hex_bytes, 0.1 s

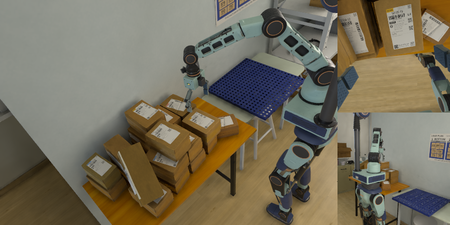R 4 918 1013, 4 100 -3, 62 0 78, 138. Base. Camera 2027, -11 68 72, 99 16 0

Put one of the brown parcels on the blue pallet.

77E83E8C3809877835000800800800
